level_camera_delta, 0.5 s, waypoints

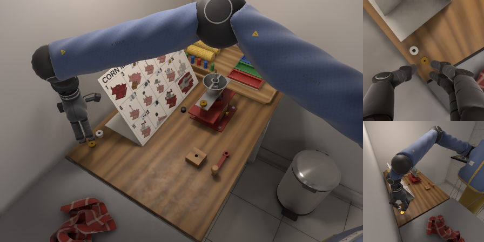R -336 784 602, 1 100 0, 32 0 -95, 29, tips 0 -26 176, 15 25 177, -15 25 178. Base. Camera 873, 0 77 64, 100 0 0

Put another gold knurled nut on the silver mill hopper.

R504565498500499500501t500500500i500499500m500500500 B500500500
